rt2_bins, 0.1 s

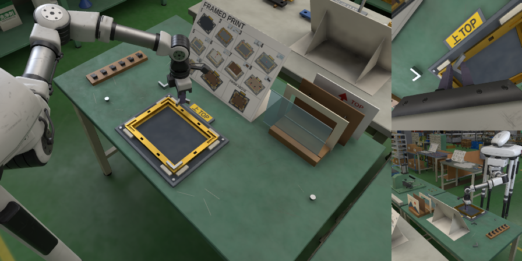R 753 -84 81, 0 -1 -100, -65 -76 1, 19. Base. Camera 91 -531 931, 52 30 -80, 51 -86 1

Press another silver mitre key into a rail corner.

0 129 142 123 128 128 110 255 128 128 128
